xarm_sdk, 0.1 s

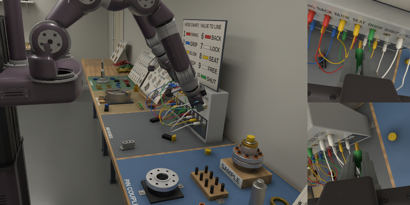R 605 -113 218, 56 40 -73, -10 -84 -53, 14. L 605 141 277, 56 6 -82, 10 -99 0, 14. Base. Camera 100 -973 550, 32 89 -31, 95 -32 4
right.set_servo_cartesian([604.8, -113.4, 218.1, -143.8, -25.6, -24.0])
right.set_gripper_position(123)
left.set_servo_cartesian([605.4, 141.0, 276.7, -179.7, -34.5, 5.8])
left.set_gripper_position(123)
base.move(0.0, 0.0, 0.0)

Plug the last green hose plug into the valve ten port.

right.set_servo_cartesian([625.6, -101.9, 200.4, -141.1, -25.2, -19.7])
right.set_gripper_position(0)
left.set_servo_cartesian([626.6, 137.6, 273.8, -179.7, -34.7, 0.7])
left.set_gripper_position(0)
base.move(0.0, -0.1, 0.0)
